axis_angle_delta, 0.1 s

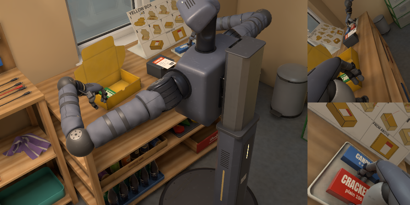R 489 -548 27, -1 0 -100, 97 -23 -1, 49, tips 15 14 124, 24 78 125, 6 79 125, -10 40 66, -21 39 59. L 443 242 142, 2 -16 -99, -9 98 -17, 30, tips 14 -24 125, 24 -69 125, 7 -69 126, -10 -40 66, -21 -40 60. Base. Camera -571 940 1064, 55 -57 -62, -75 -66 -6

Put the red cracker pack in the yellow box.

right position: 0.0 0.0 0.0; gripper: 3.4; thumb: 0.1 0.8 -0.1; index: -0.1 -0.3 -0.1; middle: 0.0 -0.2 -0.1; ring: 0.0 0.0 -0.2; little: 0.0 0.0 -0.2
left position: 0.0 0.0 0.0; gripper: 3.0; thumb: 0.0 0.0 0.0; index: 0.0 0.0 0.0; middle: 0.0 0.0 0.0; little: -0.1 0.0 -0.1
base: 0.0 0.0 0.0
